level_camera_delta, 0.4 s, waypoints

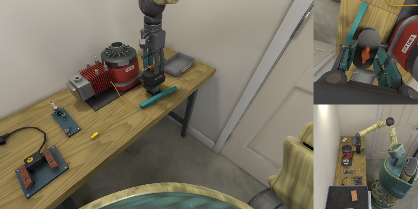R -14 358 571, 0 100 0, -73 0 68, 51. Base. Camera 501, 0 72 69, 100 0 0

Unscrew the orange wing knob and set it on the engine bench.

R501501500500500500459 B500500500
